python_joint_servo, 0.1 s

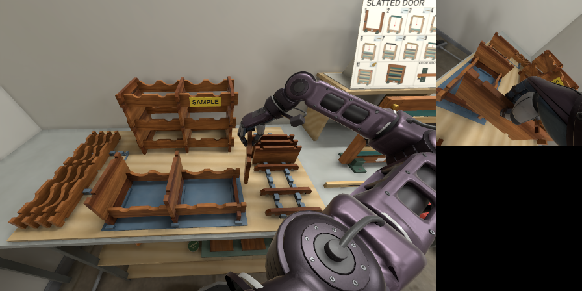R joints 87 108 -72 118 115 -70 -29, 324 -378 1029, 0 -1 -100, 78 62 0, 6, tips 13 30 104, 20 49 105, 5 49 105, -9 36 47, -18 35 43. Torso joints 622. Base. Head -42 42. Camera 112 -59 1350, 56 -49 -67, -66 -75 0
arm.servo_j([1.515, 1.881, -1.252, 2.052, 2.004, -1.226, -0.504])
arm.gripper.move(0.006)
arm.move_thumb(0.013, 0.030, 0.104)
arm.move_index(0.020, 0.049, 0.105)
arm.move_middle(0.005, 0.049, 0.105)
arm.move_ring(-0.009, 0.036, 0.047)
arm.move_little(-0.018, 0.035, 0.043)
torso.move(0.622)
base.move(0.000, 0.000, 0.000)
head.move(-0.727, 0.734)

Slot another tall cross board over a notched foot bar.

arm.servo_j([1.506, 1.884, -1.291, 2.143, 2.043, -1.189, -0.576])
arm.gripper.move(0.000)
arm.move_thumb(0.016, 0.054, 0.094)
arm.move_index(0.018, 0.037, 0.101)
arm.move_middle(0.005, 0.038, 0.100)
arm.move_little(-0.018, 0.034, 0.044)
